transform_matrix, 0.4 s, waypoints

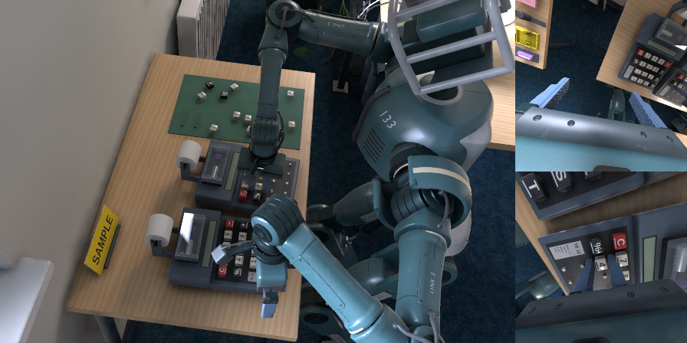R 367 24 836, 0 0 -100, 100 -5 0, 25. L 328 401 1066, 0 0 -100, 15 -99 0, 110. Base. Camera 353 849 1963, 2 -61 -79, -99 -11 7
right matrix: 0.048 0.999 -0.001 0.367 0.999 -0.048 0.002 0.024 0.002 -0.001 -1.000 0.836; gripper: 0.025
left matrix: 0.989 0.149 -0.003 0.328 0.149 -0.989 -0.004 0.401 -0.003 0.003 -1.000 1.066; gripper: 0.110
base: 0.000 0.000 0.000

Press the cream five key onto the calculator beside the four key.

right matrix: 0.335 0.942 0.006 0.380 0.942 -0.335 -0.004 0.006 -0.002 0.007 -1.000 0.875
